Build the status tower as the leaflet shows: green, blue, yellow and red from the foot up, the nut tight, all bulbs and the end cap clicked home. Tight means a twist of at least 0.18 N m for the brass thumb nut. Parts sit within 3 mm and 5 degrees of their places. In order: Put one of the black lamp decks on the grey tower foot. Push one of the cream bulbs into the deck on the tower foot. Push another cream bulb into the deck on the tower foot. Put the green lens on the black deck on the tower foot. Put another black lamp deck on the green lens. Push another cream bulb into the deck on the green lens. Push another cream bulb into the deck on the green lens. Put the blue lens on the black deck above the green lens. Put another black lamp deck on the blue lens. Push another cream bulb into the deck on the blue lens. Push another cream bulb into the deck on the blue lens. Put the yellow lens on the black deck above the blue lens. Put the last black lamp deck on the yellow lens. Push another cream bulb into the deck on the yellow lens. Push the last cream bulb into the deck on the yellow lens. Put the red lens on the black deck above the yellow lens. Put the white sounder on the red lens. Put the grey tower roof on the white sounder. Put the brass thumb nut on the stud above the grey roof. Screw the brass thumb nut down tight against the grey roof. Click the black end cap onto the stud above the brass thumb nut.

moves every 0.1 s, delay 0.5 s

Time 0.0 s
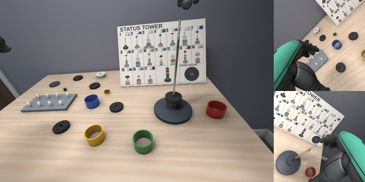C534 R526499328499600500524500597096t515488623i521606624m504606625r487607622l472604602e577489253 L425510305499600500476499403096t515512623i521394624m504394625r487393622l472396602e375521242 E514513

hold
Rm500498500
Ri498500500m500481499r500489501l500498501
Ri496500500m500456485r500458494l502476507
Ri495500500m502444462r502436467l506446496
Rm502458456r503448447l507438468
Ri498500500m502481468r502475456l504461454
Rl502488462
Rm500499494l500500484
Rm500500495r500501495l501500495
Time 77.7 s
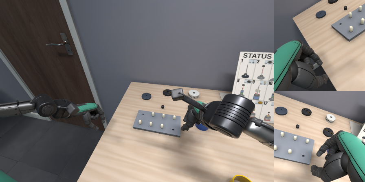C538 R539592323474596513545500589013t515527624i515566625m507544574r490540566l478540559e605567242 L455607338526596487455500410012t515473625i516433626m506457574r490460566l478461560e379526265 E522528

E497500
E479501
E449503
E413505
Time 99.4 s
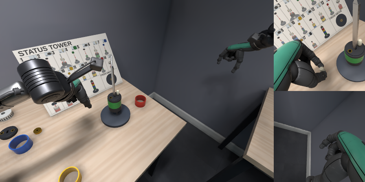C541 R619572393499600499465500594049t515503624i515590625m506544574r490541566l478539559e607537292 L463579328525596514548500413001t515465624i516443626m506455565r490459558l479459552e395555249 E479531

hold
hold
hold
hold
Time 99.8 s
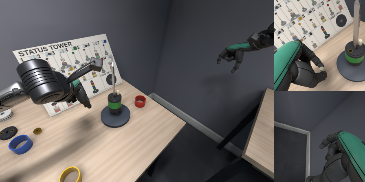C540 R619571394500600500465500594049t515503624i515590625m506544574r490541566l478539559e609537293 L464579329526596514549500413001t515465624i516443626m506455565r490459558l479459552e397555250 E479531

E504500
E523503
E555508
E587512
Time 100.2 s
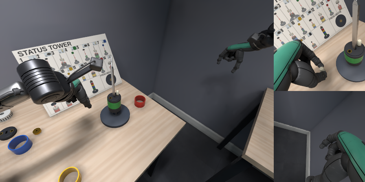C540 R619571394500600500465500594049t515503624i515590625m506544574r490541566l478539559e609537293 L464579329526596514548500413001t515465624i516443626m506455565r490459558l479459552e397555250 E479531

E607515
E606515
E584512
hold
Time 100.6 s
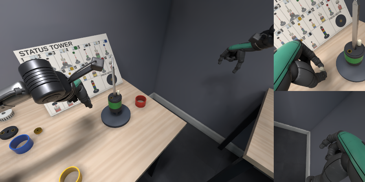C540 R622571392500600500467500594049t515503624i515590625m506544574r490541566l478539559e610537291 L465579329526596514547500412001t515465624i516443626m506455565r490459558l479459552e397555252 E480531

hold
hold
hold
hold
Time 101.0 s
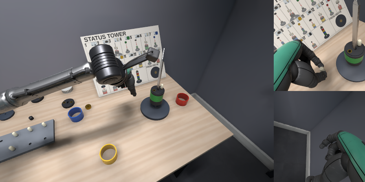C544 R673570338500600500503500600049t515503624i515590625m506544574r490541566l478539559e625536248 L504578336529596504512500401001t515465624i516443626m506455565r490459558l479459552e413554288 E502534

hold
hold
L505498503
L512496507
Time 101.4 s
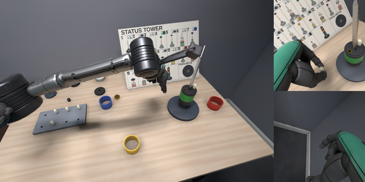C545 R689569307500600500520500598049t515503624i515590625m506544574r490541566l478539559e627536227 L523578334529596499495500400001t515465624i516443626m506455565r490459558l479459552e424553303 E512535

L522494512
L529494514
L534497513
L534501510
L527504505501499500500
L518506501
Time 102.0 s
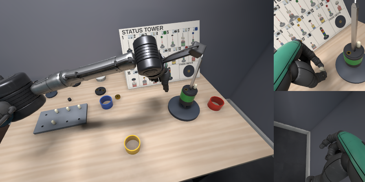C545 R689569307500600500520500598049t515503624i515590625m506544574r490541566l478539559e627536227 L525577335529596498495500400001t515465624i516443626m506455565r490459558l479459552e427553304 E512535

L509504499
hold
hold
hold
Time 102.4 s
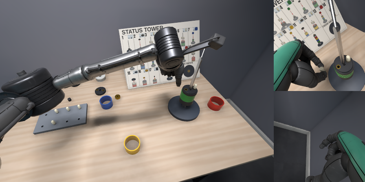C545 R689569307500600500520500598049t515503624i515590625m506544574r490541566l478539559e627536227 L538576340529596498494499400001t515465624i516443626m506455565r490459558l479459552e440552307 E512535

L503502500
L506503501e504497501
L508505501
L508505501
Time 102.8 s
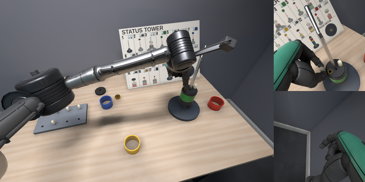C545 R689569307500600500520500598049t515503624i515590625m506544574r490541566l478539559e627536227 L543578341529596499495500400001t515465624i516443626m506455565r490459558l479459552e445553307 E512535

L505506500
L502505500
L500505500
L500506500
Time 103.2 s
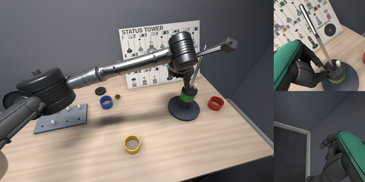C545 R689569307500600500520500598049t515503624i515590625m506544574r490541566l478539559e627536227 L544579341529596499495500400001t515465624i516443626m506455565r490459558l479459552e446553307 E512535

L500505500
L500504500
hold
hold
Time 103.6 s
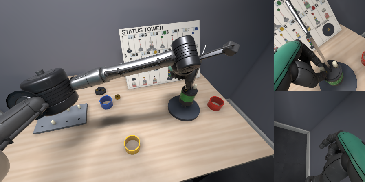C545 R689569307500600500520500598049t515503624i515590625m506544574r490541566l478539559e627536227 L546581341529596499495500400001t515465624i516443626m506455565r490459558l479459552e447553307 E512535

hold
L500500500t502490497i502511496r500499500
L500501500t502483494i503518493
L500502500t503476491i505524489
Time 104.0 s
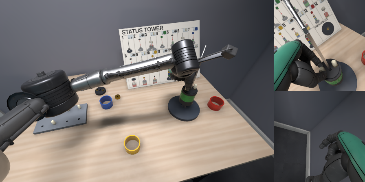C545 R689569307500600500520500598049t515503624i515590625m506544574r490541566l478539559e627536227 L546583341529596499495500400001t515465624i516443626m506455565r490459558l479459552e447554306 E512535

L500503499t503476490m500500499r500499499l500499499
L500504499t503476490i505525488
L500506499m500500498r500499498
L500507500
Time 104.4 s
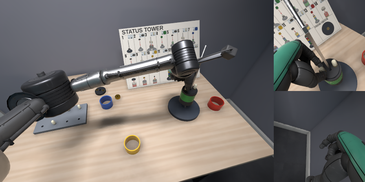C545 R689569307500600500520500598049t515503624i515590625m506544574r490541566l478539559e627536227 L546583341529596499495500400001t516465624i516443626m506455565r490458558l479459552e447554306 E512535

L500508500
L500508500
L500509500
hold
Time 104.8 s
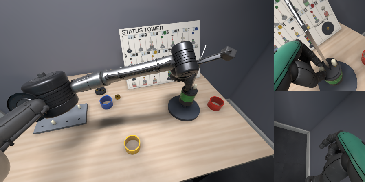C545 R689569307500600500520500598049t515503624i515590625m506544574r490541566l478539559e627536227 L546584341529596499495500400000t516464624i516444626m507455564r490457557l478458552e447554306 E512535

Lt501482494i503519492
L500506500t500494498i501506498
L500505500t500501500i500499500
L500503500t500501500i500499500
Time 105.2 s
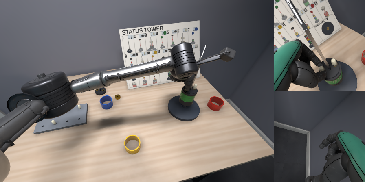C545 R689569307500600500520500598049t515503624i515590625m506544574r490541566l478539559e627536227 L546584342530595499495501400000t516464624i516444626m507455563r490457556l478458551e447555307 E512535

L500501500t500502500i500498500
L500498499t500502500
L500497499t500504500i499493500m500500502r500501501l500501501
Lr500500503l500500503
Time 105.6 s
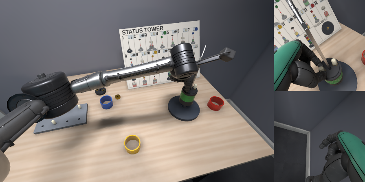C545 R689569307500600500520500598049t515503624i515590625m506544574r490541566l478539559e627536227 L546584342530595499495501400001t516465624i516443626m507455563r490457556l478458551e447555306 E512535

Lt499501500i499496500m500501507r500501504l500501504
Lm500501504r500503505l501503504
Lm500501507r500502506l501502505
Lm500500505l501501503
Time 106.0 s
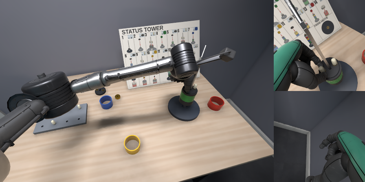C545 R689569307500600500520500598049t515503624i515590625m506544574r490541566l478539559e627536227 L546584341529596499495500400004t516468624i516441626m507455563r490457556l478458551e447555306 E512535

R496500499 L500497500m500500505r500499503l500500503
R488502499500499501500 L500493500r500500502
R476503497 L495486501
R462506495500498502500 L486480501
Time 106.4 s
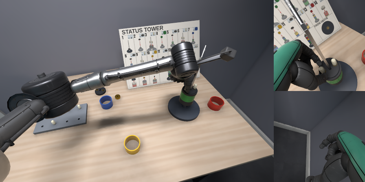C545 R689569307500600500520500598049t515503624i515590625m506544574r490541566l478539559e627536227 L546584341529596499495500400008t515470624i515436626m507456568r490459561l478461556e447555306 E512535

R450507494500497503500 L474481504500501500500t500505500i500495500e475492501
R443508494500496504500 L461488507499503499500t500511500i500490500e462495498
R441508494500496504500 L452499512499504499500t500516500i500485500e451500493
R441509493500496504500 L447509516499506499500t500518500i500483500e446505487
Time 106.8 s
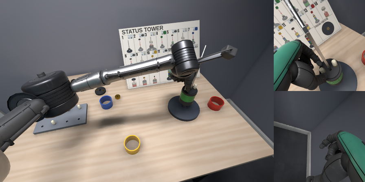C545 R686570307499600500520500598049t515503624i515590625m506544574r490541566l478539559e627536224 L546582341529596499495500400008t515470624i515436626m507456574r490459565l478461559e447554306 E512535

R442508494500496504500 L446515518499507498500t500518500i500483500e446505483
R442508494500496505500 L446518519499507498500t500512500e448504479
R442508494500496505500 L446519519499507498500e452502477
R442508494500496504500 L446518519499507498500e457499475
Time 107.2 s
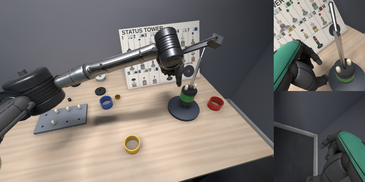C545 R667573305497600500516501599049t515503624i515590625m506544574r490541566l478539559e628533209 L535576343530595498493500400018t515476624i515430626m507456574r490460566l478461559e438552307 E512535

R443509494500496504500 L446518519500507498500e461497475
R443508494500496504500 L446518520500507498500e466495476
R443509493499496504500 L446519519499507498500
R443508494499496503500 L446518520499507498500
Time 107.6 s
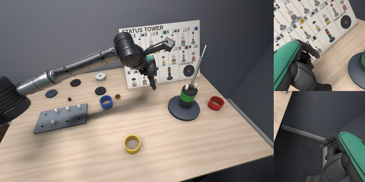C545 R643576302492600499511502599049t515503624i515590625m506544574r490541566l478539559e626526198 L514582350531595494484499401047t515496625i515411626m507456574r490460566l478461559e417553300 E512535

R443508494500497504500 L446518519500507498500
R443508494500497504500 L446518519500507498500
R443508494500496504500 L446518519500507498500
R443508495500496503500 L446519519499507499500
